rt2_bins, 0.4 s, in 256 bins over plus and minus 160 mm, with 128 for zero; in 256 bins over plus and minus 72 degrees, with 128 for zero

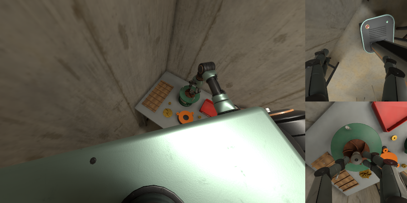R 462 -420 180, 0 0 -100, -99 -15 0, 32, tips 0 -25 146, 12 24 147, -12 24 147. L 70 275 53, 0 0 -100, -27 -96 0, 126, tips 0 75 146, 12 -74 147, -12 -74 147. Base. Camera 111 -15 867, 42 -10 -90, -23 -97 0

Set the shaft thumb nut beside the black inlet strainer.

0 129 128 127 128 128 134 222 128 131 127 128 121 128 128 125 128 128 128 128 128 128 128 0 128 128 128 128 128 128 128 128 128 128 128 128
